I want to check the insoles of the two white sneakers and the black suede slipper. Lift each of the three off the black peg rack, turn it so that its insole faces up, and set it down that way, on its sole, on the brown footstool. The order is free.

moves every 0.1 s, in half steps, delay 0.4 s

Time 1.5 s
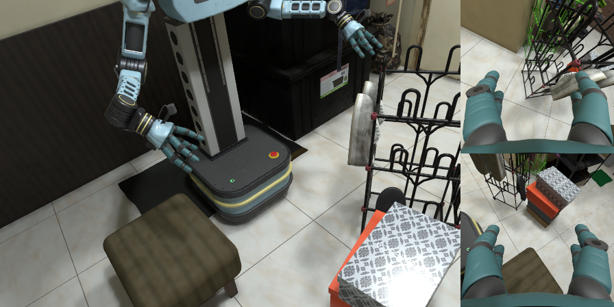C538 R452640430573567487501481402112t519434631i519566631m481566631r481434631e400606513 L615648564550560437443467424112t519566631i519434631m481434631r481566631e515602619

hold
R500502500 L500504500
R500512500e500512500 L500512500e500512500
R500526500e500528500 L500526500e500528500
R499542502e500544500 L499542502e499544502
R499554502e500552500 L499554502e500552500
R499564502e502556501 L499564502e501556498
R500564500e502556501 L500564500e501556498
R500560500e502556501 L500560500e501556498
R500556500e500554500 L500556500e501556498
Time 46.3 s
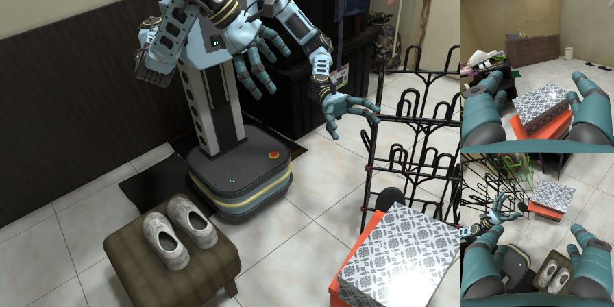C538 R509579410549587498463519409102t519441631i519559631m481559631r481441631e439581450 L563639438523502403403512477105t519560631i519439631m481439631r481560631e564637567

R500542503e502542501 L499540502e500544497
R500550503e502550501 L499548502e500550497
R499558502e500558500 L499556502e497556498
R498564503e498564499 L499564502e494560498
R498566503e498564499 L500566500e493560500
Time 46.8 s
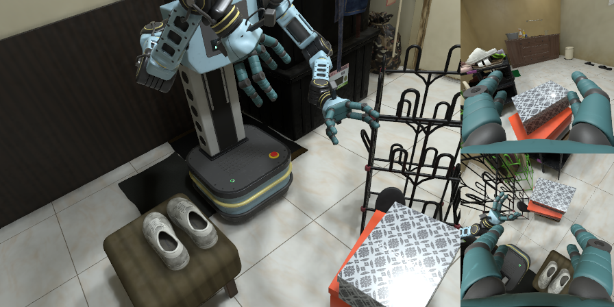C538 R509585410549587498463519409102t519441631i519559631m481559631r481441631e439586450 L563645438523502403403512477105t519560631i519439631m481439631r481560631e564643567

R500560503e500560500 L499560502e496558499
R500554503e503554500 L500554503e498556499
R500552503e504552501 L500552503e501554498
R499552502e504554501 L502552501e501554498
R499552502e503554500 L500554500e500554497
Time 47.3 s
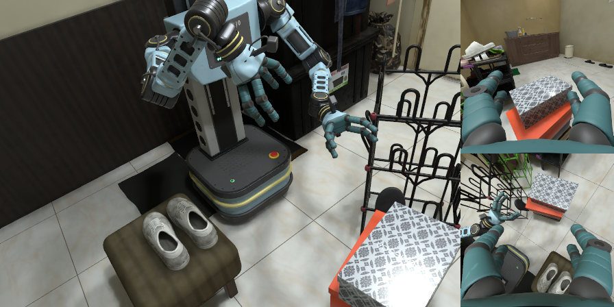C538 R509598410549587498463519409102t519441631i519559631m481559631r481441631e438599450 L563658438523502403403513477105t519560631i519439631m481439631r481560631e563655567

R499554502e502556501 L500554500e498556499
R500556503e500556500 L499556502e498556499
R500554503e502556501 L499554502e498556499
R500552503e502554501 L499552502e501554498
R499554502e502554501 L500554503e500556497
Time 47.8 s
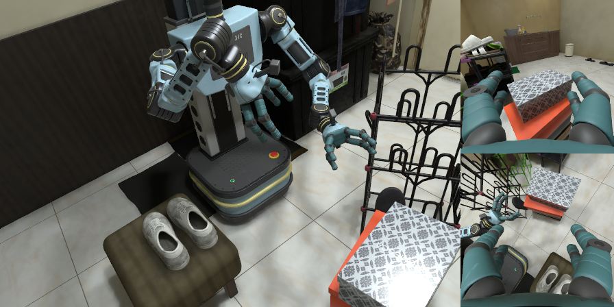C538 R509609410549587498463519409102t519441631i519559631m481559631r481441631e439610450 L563669438523502403403512477105t519560631i519439631m481439631r481560631e563666567

R499554502e502554501 L500552503e501556498
R499556502e502558501 L502556501e498556499
R499554502e502556501 L500554500e498554499
R500552503e502554501 L500554500e498554499
R500552503e502552501 L499552502e500554497
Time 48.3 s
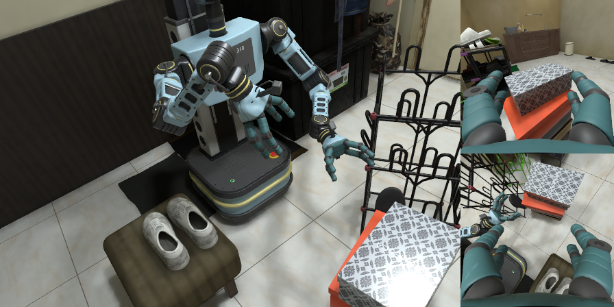C538 R509620410549587498463519409102t519441631i519559631m481559631r481441631e438621450 L563681438523502403403512477105t519560631i519439631m481439631r481560631e563678567

R499550502e502552501 L499550502e501554498
R499554502e502556501 L499554502e500556500
R499554502e502556501 L499554502e501556498
R500556503e502558501 L500556500e498558499
R500554503e502556501 L500552500e501556498
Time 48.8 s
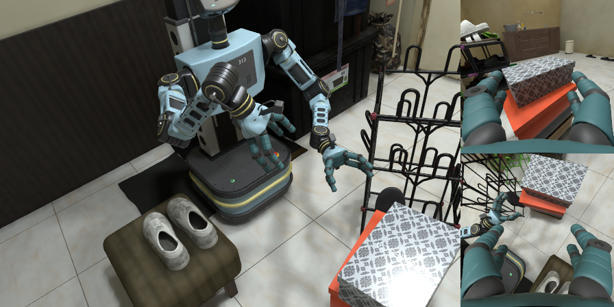C538 R509632410549587498463519409102t519441631i519559631m481559631r481441631e439633450 L563692438523502403403512477105t519560631i519439631m481439631r481560631e563689567

R499554502e502556501 L502554501e498556499
R499552502e502554501 L500552503e500554500
R499554502e502554501 L500554503e498554499
R500554503e500554500 L499554502e498554499
R500552503e502552501 L500552500e500554497
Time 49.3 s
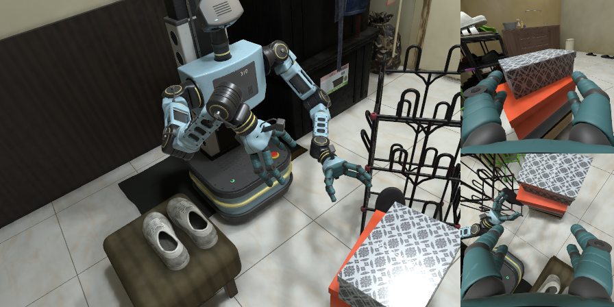C538 R509643410549587498463519409102t519441631i519559631m481559631r481441631e439644450 L563703438523502403403512477105t519560631i519439631m481439631r481560631e563701567

R499552502e502554501 L500554500e500554497
R499552502e502554501 L500552500e501554498
R499554502e502556501 L499554502e500556500
R499554502e502556501 L499552502e500556500
R499554502e502556501 L499554502e498556499
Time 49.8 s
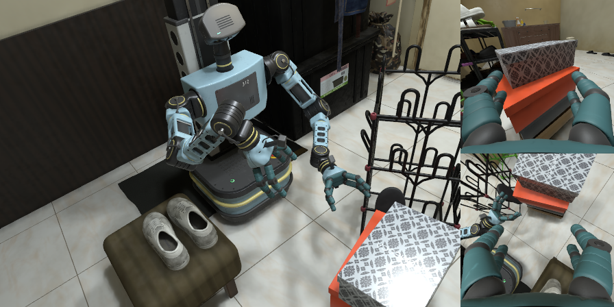C538 R509653410549587498463519409102t519441631i519559631m481559631r481441631e438653450 L563714438523502403403512477105t519560631i519439631m481439631r481560631e563709567

R500554503e502556501 L500554500e498554499
R502552501e502554501 L500552500e498554499
R500552500e502552501 L500552500e500554500
R500550500e502552501 L499550502e503554500
R499546502e504548501 L499546502e506552499
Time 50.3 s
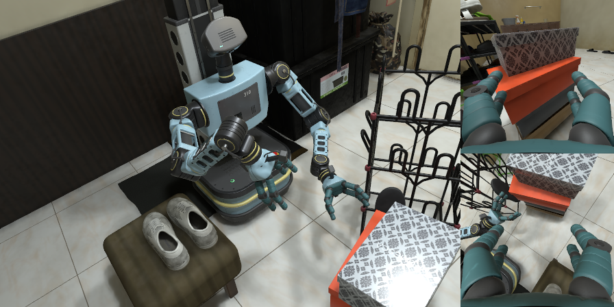C538 R509664410549587498463519409102t519441631i519559631m481559631r481441631e439665450 L563725438523502403403512477105t519560631i519439631m481439631r481560631e563721567

R499538502e504542501 L500538503e506546499
R500528503e504534501 L502530501e504536498
R499520502 L500520500e501524498
R499512502 L500512500e501514498
Le498508499
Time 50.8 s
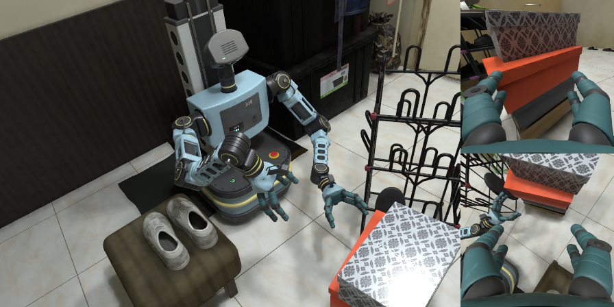C538 R509676410549587498463519409102t519441631i519559631m481559631r481441631e439677450 L563736438523502403403512477105t519560631i519439631m481439631r481560631e564734567

hold
hold
hold
R502506501 L499506502
R500518500e500518500 L499518502e500518500
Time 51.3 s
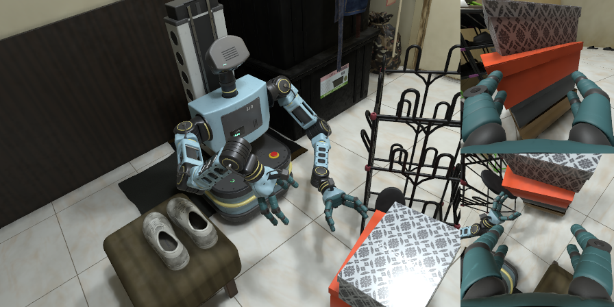C538 R509678410549587498463519409102t519441631i519559631m481559631r481441631e439680450 L563739438523502403403512477105t519560631i519439631m481439631r481560631e564737567

R500532500e500532500 L500532500e501532498
R499538502e502540501 L500538500e501540498
R500528503 L500528500e501530498
Le500516500
hold
hold
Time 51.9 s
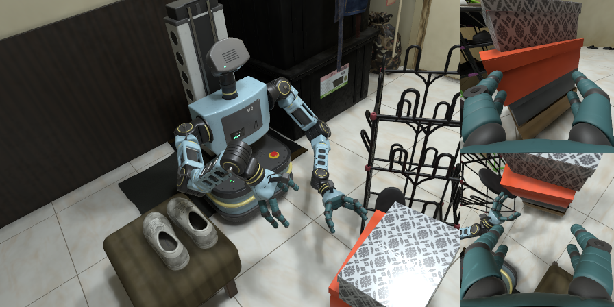C538 R509683410549587498463519409102t519441631i519559631m481559631r481441631e439684450 L563743438523502403403512477105t519560631i519439631m481439631r481560631e564741567

L500498500t500499500i500501500m500501500r500499500
L501492496500494500500t500495500i500505500m500505500r500495500
L502484490500486503500
L505474482500476503500t500496500i500504500m500504500
L507464476499468504500t500495501i500508502m500509502r500492502
L509454472499462504500t500499500i500501500m500501500r500499500
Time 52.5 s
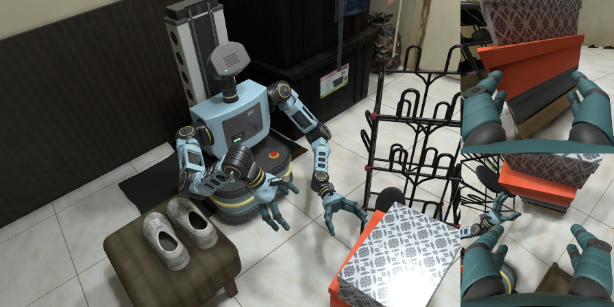C538 R509685410549587498463519409102t519441631i519559631m481559631r481441631e439686450 L563745438523502403403512477104t519560631i519440631m481440631r481560631e564743567

L509446472498456503500
L511438474496454502500
L512436476494452501500
L513434482493452500500t500501500
L515434486493450500500
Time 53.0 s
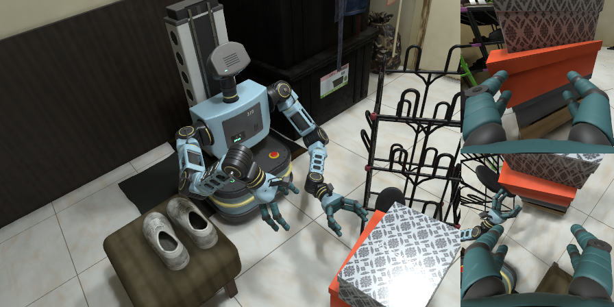C538 R509685410549587498463519409102t519441631i519559631m481559631r481441631e439686450 L565739434541502409409510459090t519554632i519447632m481447632r481553632e560743560

L521438490491450499500
L529444496490452498500
L541456504489452495500
L554468510489454492500
L560482515491458492500
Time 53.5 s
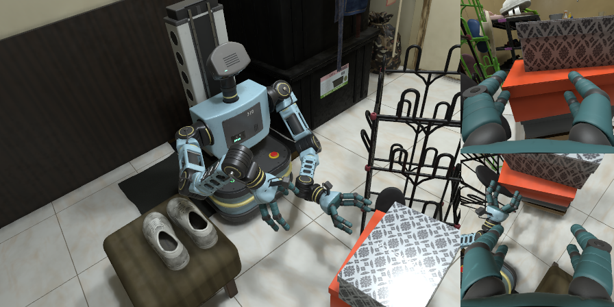C538 R509685410549587498463519409102t519441631i519559631m481559631r481441631e439686450 L569725429572499431431507428094t519555631i519445631m481445631r481555631e546738541

L564492520491462492500
L558500521493470493500
L548504519495476494500
L531502512498486496500
hold
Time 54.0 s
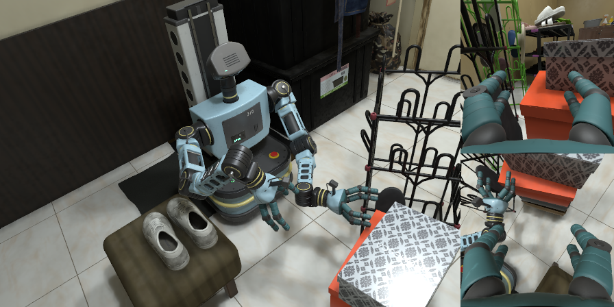C538 R509685410549587498463519409102t519441631i519559631m481559631r481441631e439686450 L580719432590491457457504410094t519555631i519445631m481445631r481555631e541730531

R499498502
hold
hold
L507496505501496496500
L515494510503490492500
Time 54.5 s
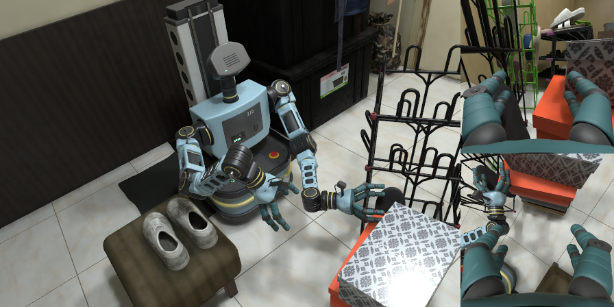C538 R509685410549587498463519409102t519441631i519559631m481559631r481441631e439686450 L587719434593487467467503406094t519555631i519445631m481445631r481555631e541726529

L529490518504482491500
L543486525506476492500
L554484530506472499500
L559486534503470509500
L558488533498472523500
L553492532496476534500e511458481
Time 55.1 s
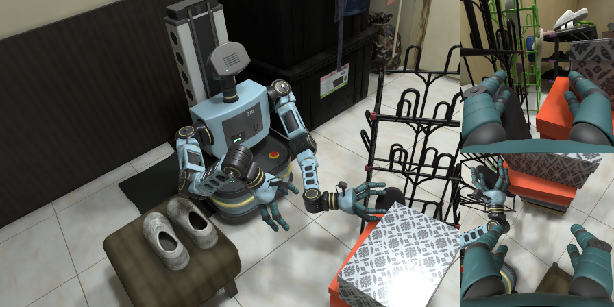C538 R509685410549587498463519409102t519441631i519559631m481559631r481441631e439686450 L589718435594485471471506404094t519555631i519445631m481445631r481555631e540725528

L547498528493480541500
L539506525492484543500
L533518523489486544500
L527528521489486541500
L518538520489488536500
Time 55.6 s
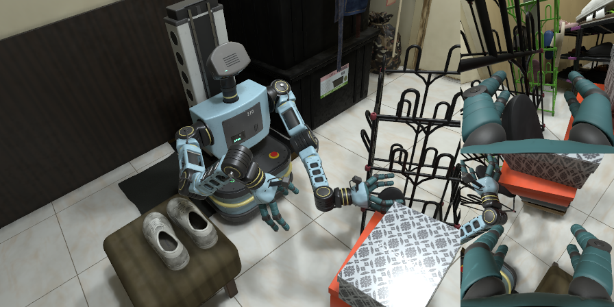C538 R509685410549587498463519409102t519441631i519559631m481559631r481441631e439686450 L601716442599496491491505401094t519555631i519445631m481445631r481555631e542716524

L511542515490490532500
L505546513492492526500
L500546510494492523500
L499544509496494517500
L495542507495496514500
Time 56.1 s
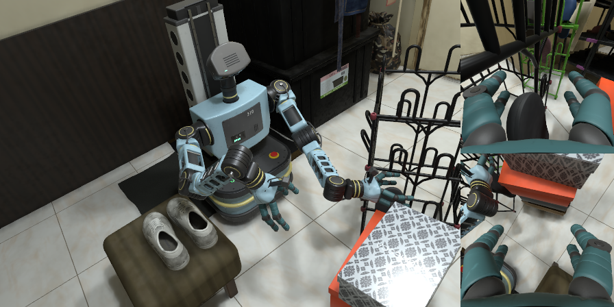C538 R509685410549587498463519409102t519441631i519559631m481559631r481441631e439686450 L608722447597524500501497400094t519555631i519445631m481445631r481555631e543712522

L495540507495496511500
L494538505496496509500
L494534505497498508500
L494530505497498508500
L495522504
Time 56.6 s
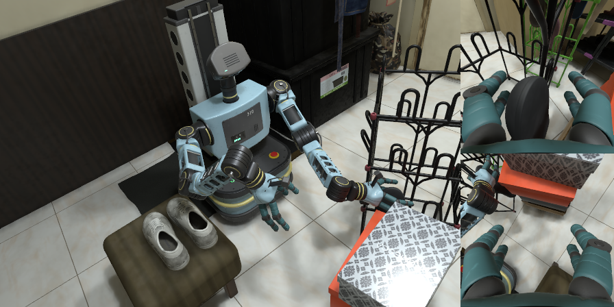C538 R509685410549587498463519409102t519441631i519559631m481559631r481441631e439686450 L608732448593537503506493400094t519555631i519445631m481445631r481555631e542711522

hold
hold
hold
hold
L500498503t500496500i500504500m500504500r500496500
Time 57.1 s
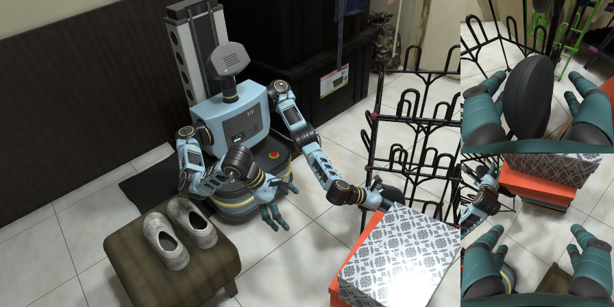C538 R509685410549587498463519409102t519441631i519559631m481559631r481441631e439686450 L606738449591542504508491401094t519555631i519445631m481445631r481555631e541711522

hold
Lt500496500i500504500m500504500r500496500
Lt500496500i500504500m500504500r500496500
Lt500496500i500504500m500504500r500496500
Lt500496500i500504500m500504500r500496500
Lt500496500i500504500m500504500r500496500
Lt500495500i500504500m500505500r500496500
Lt500495500i500504500r500496500
Lt500495500i500504500m500499500r500496500
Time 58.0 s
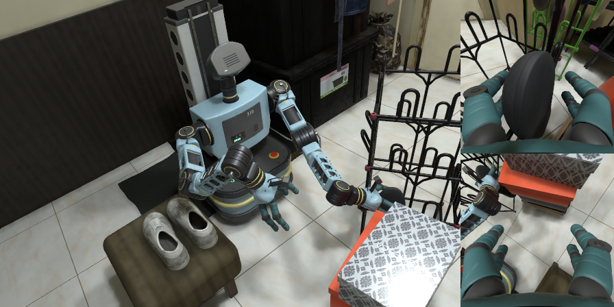C538 R509685410549587498463519409102t519441631i519559631m481559631r481441631e439686450 L606739449591542504508491401080t519548631i519452631m481452631r481548631e541711522

Lt500495500i500504500r500495500
Lt500495500i500504500
Lt500495500i500504500r500495500
Lt500495500i500504500r500495500
Lt500495500i500505500r500495500
Lt500495500i500505500r500495500
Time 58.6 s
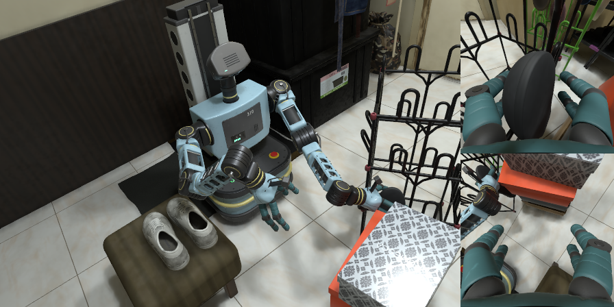C538 R509685410549587498463519409102t519441631i519559631m481559631r481441631e439686450 L606739449591542504508491401067t519540631i519457631m481452631r481542631e541711522

Lt500495500i500505500r500495500
Lt500495500i500505500r500495500
Lt500500499i500505500r500495500
Lt500501500i500501500r500495500
Lr500495500
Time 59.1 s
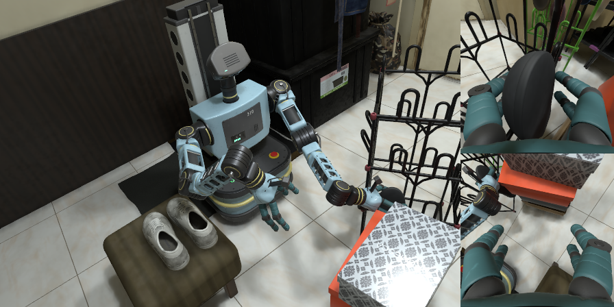C538 R509685410549587498463519409102t519441631i519559631m481559631r481441631e439686450 L606739449591542504508491401054t519533631i519463631m481452631r481536631e541711522

Li500499500r500495500
Lt500499500i500501500m500501500r500499500
Lt500493498i500511498m500511500r500489497
Lt500486497i500521495m500522499r500480494
Lt500483496i500526493m500528498r500474491
Lm500524498
Li500520495m500519499r500476492
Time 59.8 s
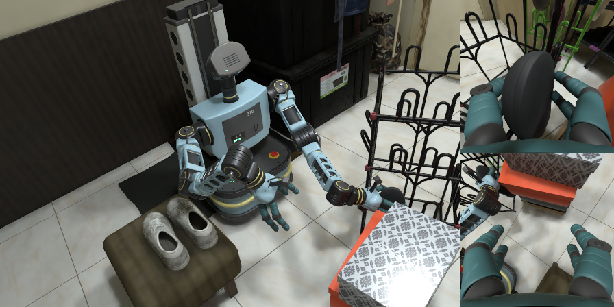C538 R509685410549587498463519409102t519441631i519559631m481559631r481441631e439686450 L606739449591542504508491401051t519533631i519465631m481452631r481530632e541711522

Lm500516499
hold
hold
hold
L502486504504502501500t500483495i500523493m500520497r500472489
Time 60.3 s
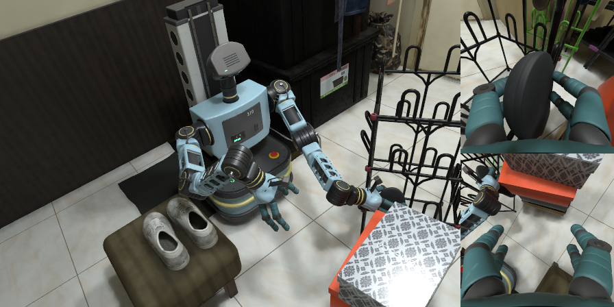C538 R509685410549587498463519409102t519441631i519559631m481559631r481441631e439686450 L607739449591542503508491401039t519529630i519473630m481462631r481526631e541711522

L506472502509506501500t500480494i500528490m500527495r500467486
L507458500513508499500t500479493i500530489m500528494r500466485
L506452499516510499500m500525495
L502450497512508496500t500484495i500530488r500467484
L498450496512506494500
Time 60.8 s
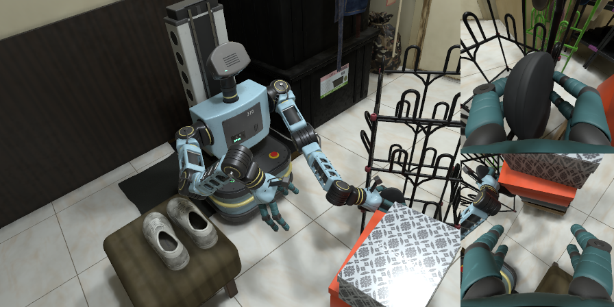C538 R509685410549587498463519409102t519441631i519559631m481559631r481441631e439686450 L606738448591542503507491401040t519529630i519472630m481462631r481526631e541712522

L493450495508504491500
L492452494505504489500
L493452493503504485500
L490454490503506482500e503496499
L486462485502510477500t500484495i500532488r500467485
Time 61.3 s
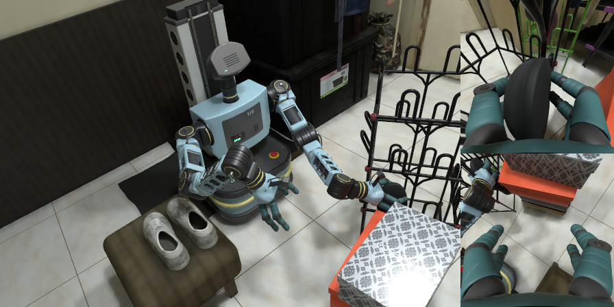C538 R509685410549587498463519409102t519441631i519559631m481559631r481441631e439686450 L607730448591541501501500400035t519525629i519473630m481464631r481524631e543711522

L482470480499514473500
L480478476498518472500
L477482474496522475500
L479488478495520479500
L483492483496518485500
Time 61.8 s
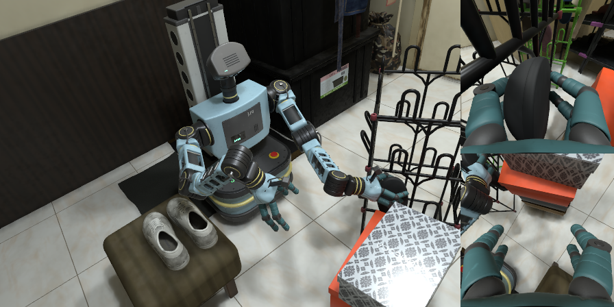C538 R509685410549587498463519409102t519441631i519559631m481559631r481441631e439686450 L605720445596529498496503400036t519525629i519472630m481464631r481525631e542711522

hold
L495496497
hold
L499498502
hold
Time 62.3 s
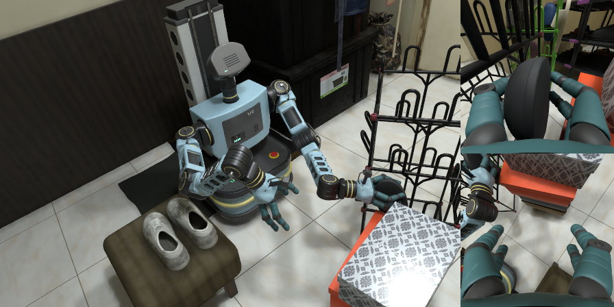C538 R509685410549587498463519409102t519441631i519559631m481559631r481441631e439686450 L601717440598514484484502401036t519525629i519472630m481464631r481525631e543717525

hold
L497496498503504495500
L493492495507506490500
L489488492514512483500
L484484489519514477500
L478480487525518471500
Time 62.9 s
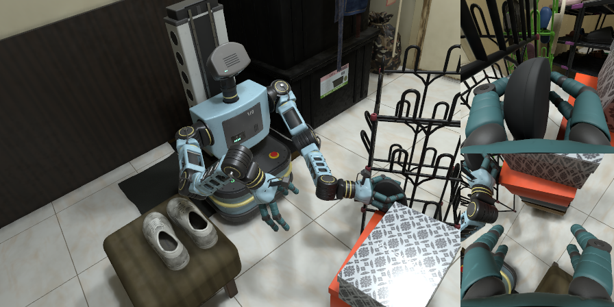C538 R509685410549587498463519409102t519441631i519559631m481559631r481441631e439686450 L601716439598513482482503402036t519525629i519472630m481464631r481525631e543718525

L473476483527520468500
L467474484528522466500
L461472483528522466500e519518518
L457472485530522467500
L451470483530520467500
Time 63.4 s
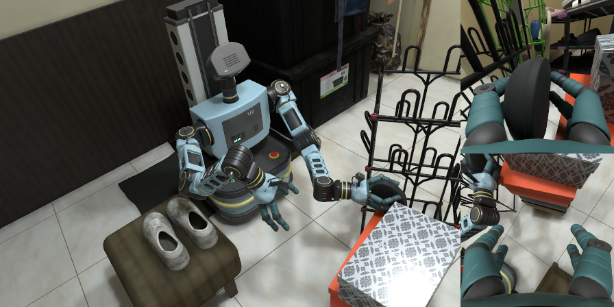C538 R509685410549587498463519409102t519441631i519559631m481559631r481441631e439686450 L597713436596500473474520406036t519525629i519472630m481464631r481525631e544722527

L443468484531520466500i500531488m500527494r500466484
L435464484531520466500
L425464485530522467500
L417464486530522467500
L408468485530522467500e510506510
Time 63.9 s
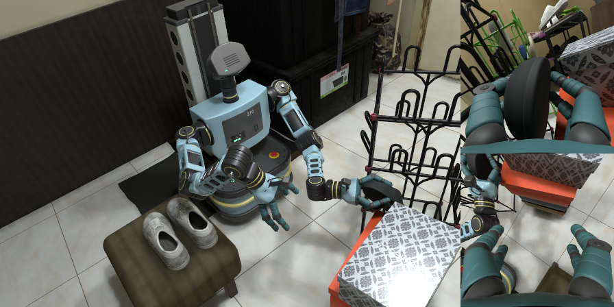C538 R509685410549587498463519409102t519441631i519559631m481559631r481441631e439686450 L588707432589486458468546417036t519525629i519472630m481464631r481525631e547725531

L401474485530524467500
L395484483530526467500
L392494481529526469500
L387502480526528469500
L384510478528530471500e492502497
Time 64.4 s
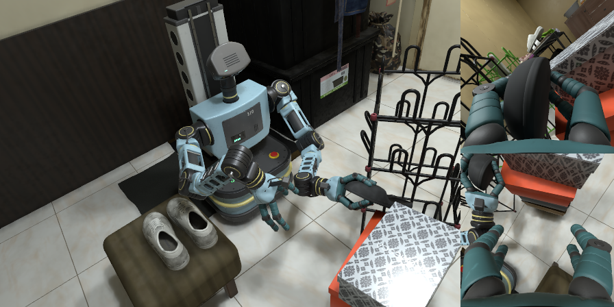C538 R509685410549587498463519409102t519441631i519559631m481559631r481441631e439686450 L572701429578478442470568433036t519525629i519472630m481464631r481525631e549728533

L380518477528530471500e491500496
L376526475528532471500
L373530475525532471500
L374530478525532471500t500485496
L373528483522532469500
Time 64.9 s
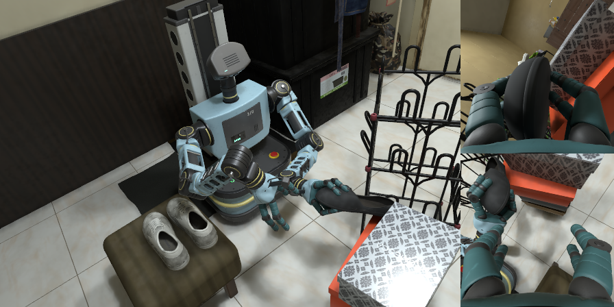C538 R509685410549587498463519409102t519441631i519559631m481559631r481441631e439686450 L546701423558477422477587457036t519525629i519472630m481464631r481525631e548729533

L374526485520532468500e485490487
L376524489517532465500
L379520492513532463500
L387516497510530465500
L401512499507526466500
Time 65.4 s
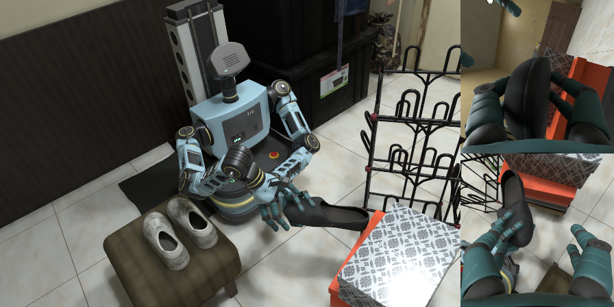C538 R509685410549587498463519409102t519441631i519559631m481559631r481441631e439686450 L522707419537481409488596475036t519525630i519472630m481464631r481525631e544729532

L421508501504522473500
L443504502502516480500
L466500503502510487500
L483498503
hold
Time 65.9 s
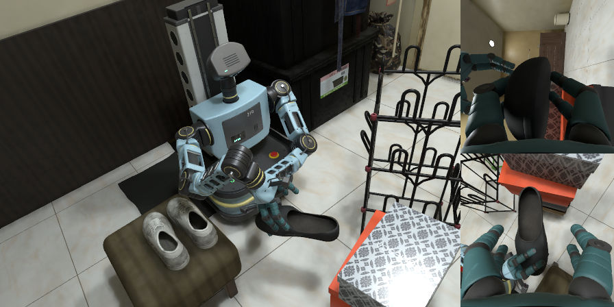C538 R509685410549587498463519409102t519441631i519559631m481559631r481441631e439686450 L496711417512482402509598483036t519525630i519472630m481464631r481525631e540727529

hold
hold
R509512501t500505500i500495500m500496500r500505500
R519528501497500500500
R530548502496500502500r500505500
R538560502t500504500i500496500m500496500r500505500
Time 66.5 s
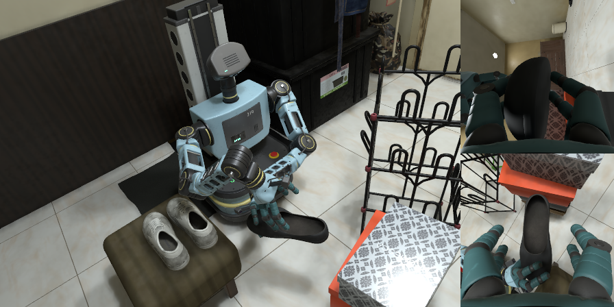C538 R509685410549587498463519409102t519441631i519559631m481559631r481441631e439686450 L492712418506483402514598484036t519525630i519472630m481464631r481525631e540726528

R542570502496500502500t500504500i500496500r500505500
R542572502496500502500t500504500i500496500m500496500r500505500
R542572502495498504500t500504500i500496500m500496500r500505500
R542570502t500505500i500496500r500505500
R536562501496500502500i500496500m500496500r500505500
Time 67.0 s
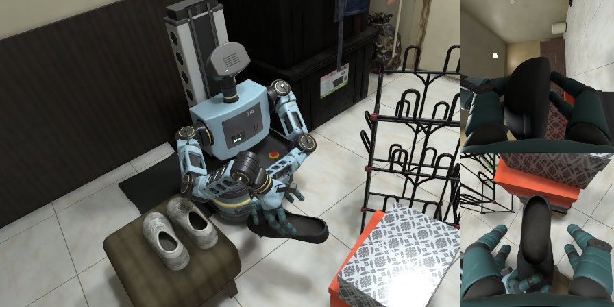C538 R515694410548588496463517409088t519448631i519553631m481554632r481448631e441692450 L492712418507483402514598484036t519525630i519472630m481464631r481525631e540726528

R530548502t500505500i500496500m500496500r500505500
R519530501497500500500t500505500i500496500r500505500
Rt500505500i500496500m500496500r500500501
Rt500505500i500495500m500496500r500499500
Rt500505500i500501500
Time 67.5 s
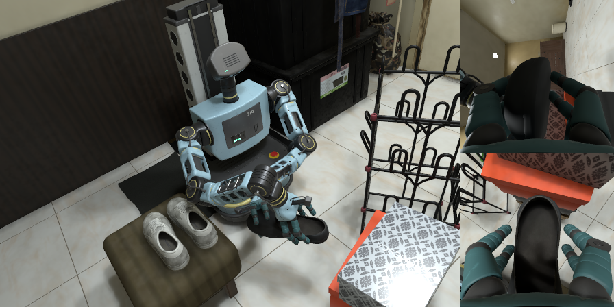C538 R523708410546588495463514408077t519454631i519547631m481549631r481454631e444698451 L492712418506483402514598484036t519525630i519472630m481464631r481525631e540726528

Rt500505500m500496500
Rt500499500m500496500
Rt500503500i500492500m500495500r500506500
Rt500510499i500482499m500484499r500516500
Rt500517497i500473497m500475497r500526497
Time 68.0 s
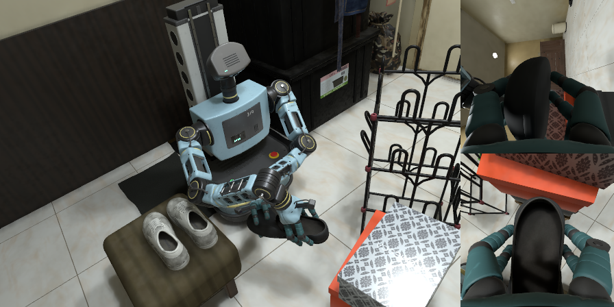C538 R524710410546588494463513408070t519461631i519547631m481545631r481454631e444699452 L492712418507483402513598484036t519525630i519472630m481464631r481526631e540726528

Rt500518497i500473497m500474497r500527497
hold
Rm500474497
Lt500492499i500516496m500514498r500481494
Lt500501500i500499500m500499500r500499500
Lt500502500i500498500m500498500r500502500
Lt500504500i500496500m500496500r500503500
Lt500511500i500490500m500490500r500513500
Lt500517500i500485500m500488500r500518499
Lt500513500i500489500m500494500r500516499
Lt500506501i500494500m500501500r500507500
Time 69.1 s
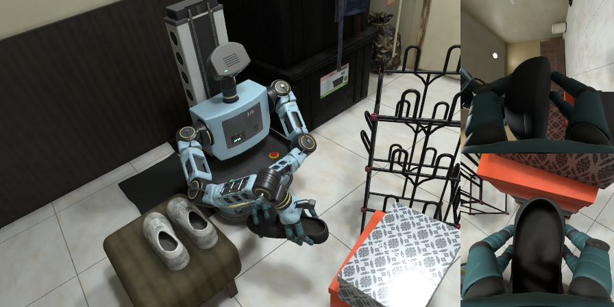C538 R524710410546588494463513408065t519462631i519544631m481543631r481457631e444699452 L492712418506483402514598484041t519528630i519470631m481462631r481528631e540726528

Lr500501500
hold
hold
Lr500499500
hold
